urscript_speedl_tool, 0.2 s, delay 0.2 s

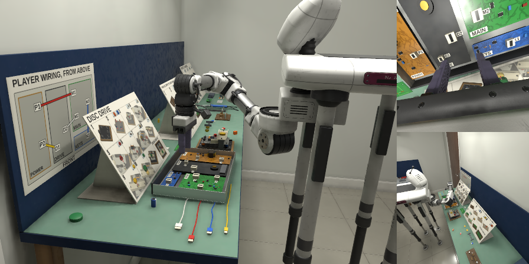R -38 380 1035, 0 100 0, -32 0 -95, 47. Base. Camera 1312, 1 30 95, 100 -2 0

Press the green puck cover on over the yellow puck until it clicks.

speedl(in_tool([-0.038, 0.232, -0.001, 0.00, 0.00, 0.00]), a=5)
rq_move(146)
set_base([0.000, 0.000, 0.00])
